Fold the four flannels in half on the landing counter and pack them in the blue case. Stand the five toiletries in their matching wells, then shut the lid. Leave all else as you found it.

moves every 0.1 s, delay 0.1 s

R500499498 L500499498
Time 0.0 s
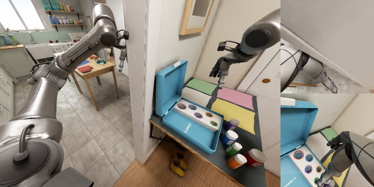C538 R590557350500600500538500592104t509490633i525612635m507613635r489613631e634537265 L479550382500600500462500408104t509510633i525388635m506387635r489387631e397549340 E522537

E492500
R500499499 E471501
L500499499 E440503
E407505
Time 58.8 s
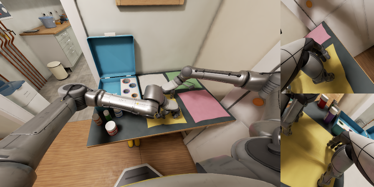C547 R541631359495600499402495483104t509491633i524611635m507612635r489612632e627558308 L541627321504600501401504483044t514480634i524419635m506419635r489419631e425577317 E488546

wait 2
R500500498
R499501498
R499502499
R499502499
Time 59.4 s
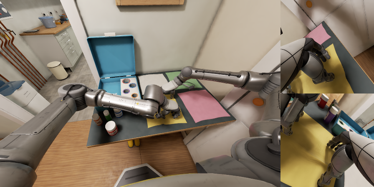C547 R541631359495600499402495483104t509491633i524611635m507612635r489612632e627558308 L541627321504600501401504484044t514480634i524419635m506419635r489419631e425577317 E488546

hold
hold
hold
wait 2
R501500499
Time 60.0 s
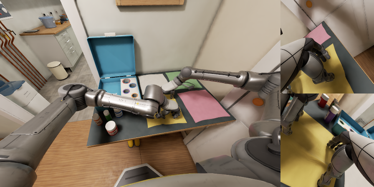C547 R541631359496600499402496483104t509490633i524611635m507612635r489612632e627558309 L541627321504600501401504483044t514480634i524419635m506419635r489419631e425577317 E488546

R503501500t500501500
R505501500t500501500
R505501500
R505502500
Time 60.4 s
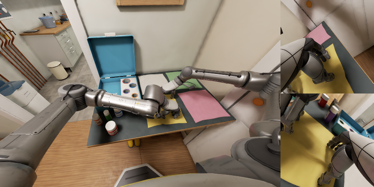C547 R543631360496600499402496483101t509495634i524611635m507612635r489612632e627558308 L541627321504600501401504484044t514480634i524419635m506419635r489419631e426577317 E488546

R506502499
R507502499
R507502500
R506503500t499495498
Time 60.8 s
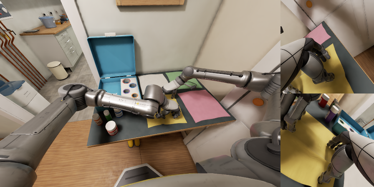C547 R545631360496600499402496483098t510497634i524611635m507612635r489612632e628557307 L541627321504600501401504484044t514480634i524419635m506419635r489419631e426577317 E488546

R506503499t499495499
R506503499t499496499
Rt499496499
hold
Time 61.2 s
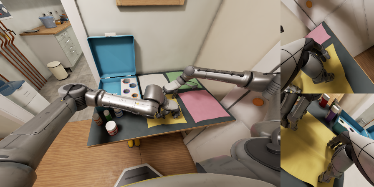C547 R546631361496600500402496483095t510501635i524611635m507612635r489612632e629557307 L541627321504600501401504484044t514480634i524419635m506419635r489419631e426577317 E488546

hold
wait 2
R502500498t500499501i500494501m500496501r500498500 Lt499503500i500496500m500496500r500496500
R501496498t500499500i500492501m500494501r500496500 L499498500t499507500i500493500m500493500r500492500
R500491499499501501500r500496500 L498496500t498510500i500490500m500490500r500490500
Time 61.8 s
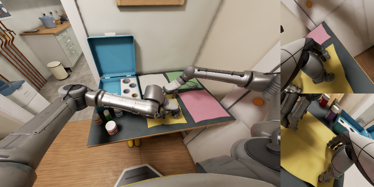C547 R547631360496600499402496483094t510500634i524610635m507611635r489611632e629557306 L541627321504600501401504484045t514480634i524418635m506418635r489418631e426577317 E488546

R497488499t500499499i500497500m500496500r500496500 L497496500t498511500i500489500m500490500r500490500
R494491499500501500500m500496500r500496500 L496497501500500501500t498511500i500489500m500490500r500490500
R492495499t500501500i500499500m499500500r500494500 L495498502t498510500i500490500m500490500r500489500
R489497499500500499500t500508501i500495501m500499500r500497500 L495499502500500501500t499508500i500493500m500492500r500492500
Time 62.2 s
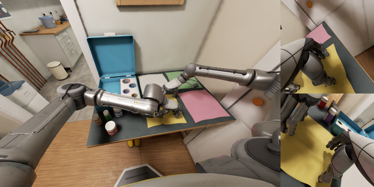C547 R546627360496600499401495484088t510499634i524603636m507605636r489606631e629555306 L540626322504600501401504484072t511493634i525405635m507405635r489405631e425576317 E488546

R486498498t500499500i501500500m500501500 L495500502500500501500
R484499498t500504500i500498500m500498500r500501500 L494499502500500501500
R484499498t499496499i500502499 L494499502500500501500
R486498498500500499500 L495499501
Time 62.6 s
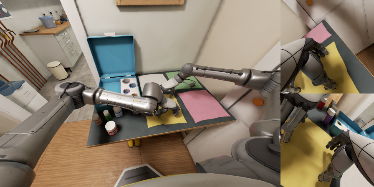C547 R540627360497600499401496484084t511502634i525601636m507605636r489603632e627556309 L538626323502600501401502484087t510501634i525398635m507398635r489397631e423575317 E488546

R490498498i500502500
R494499498 L498499499
hold
hold
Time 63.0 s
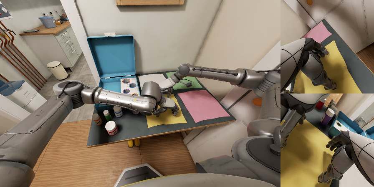C547 R536627360498600498401497484087t510500634i525603635m506603636r489603632e625557311 L537626324502600500401502484087t510501634i525398635m507398635r489397631e423574317 E488546

hold
R499500499 L499501499
R499501499501500500500 L499502499
R498502499 L500503499
R498503499 L500504499500500501500
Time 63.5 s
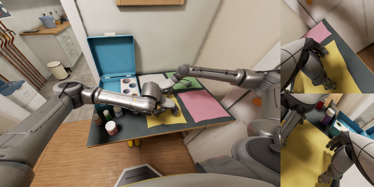C547 R536627360497600499401497484087t510500634i525603636m506603636r489603632e625558311 L536627324502600500401502484087t510501634i525398635m507398635r489397631e422574317 E488546

R498504499 L499505499
R497504499 L499506498
R497504499501500499500 L499506498
R498503499 L499505499
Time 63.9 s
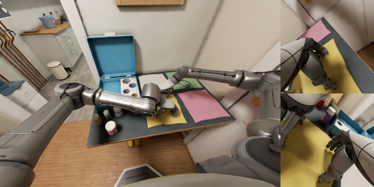C547 R535629360497600499401497484087t510500634i525603636m506603636r489603632e624559311 L536629324501600500401501484087t510501634i525398635m507398635r489397631e423576317 E488546

R498502499 L500503499
R498501499 L500502499
hold
hold
